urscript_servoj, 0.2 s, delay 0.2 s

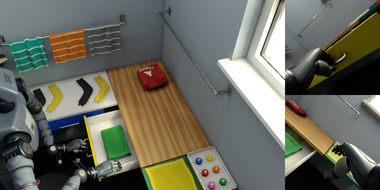R joints 23 77 -58 128 -9 -36 82, 478 -266 933, 41 10 -90, 88 22 43, 80, tips 15 -1 124, 21 94 125, 4 94 125, -13 95 121, -28 96 107. L joints 5 24 -83 89 -73 -75 112, 360 61 713, 64 0 -77, -77 0 -64, 2, tips 15 -40 123, 20 -57 124, 3 -58 124, -13 -60 121, -28 -56 109. Torso joints 750. Base. Camera 401 -1091 2397, 21 66 -73, 95 -31 -1
servoj([0.4048, 1.3414, -1.0094, 2.2261, -0.1516, -0.6219, 1.4305]) # right
rq_move(41) # right
set_thumb([0.015, -0.001, 0.124]) # right
set_index([0.021, 0.094, 0.125]) # right
set_middle([0.004, 0.094, 0.125]) # right
set_ring([-0.013, 0.095, 0.121]) # right
set_little([-0.028, 0.096, 0.107]) # right
servoj([0.0952, 0.4274, -1.4443, 1.5454, -1.2744, -1.3088, 1.9630]) # left
rq_move(250) # left
set_thumb([0.015, -0.040, 0.123]) # left
set_index([0.020, -0.057, 0.124]) # left
set_middle([0.003, -0.058, 0.124]) # left
set_ring([-0.013, -0.060, 0.121]) # left
set_little([-0.028, -0.056, 0.109]) # left
set_torso([0.750])
set_base([0.000, 0.000, 0.0000])

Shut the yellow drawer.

servoj([0.4042, 1.3407, -1.0095, 2.2252, -0.1527, -0.6215, 1.4310]) # right
rq_move(42) # right
set_index([0.021, 0.095, 0.125]) # right
set_middle([0.004, 0.095, 0.125]) # right
set_little([-0.028, 0.096, 0.106]) # right
servoj([0.1468, 0.4192, -1.4294, 1.5254, -1.2320, -1.2754, 1.9647]) # left
rq_move(255) # left
set_thumb([0.020, -0.075, 0.103]) # left
set_index([0.020, -0.039, 0.116]) # left
set_middle([0.005, -0.048, 0.120]) # left
set_ring([-0.012, -0.056, 0.120]) # left
set_little([-0.027, -0.055, 0.108]) # left
set_base([0.000, 0.000, 0.0001])
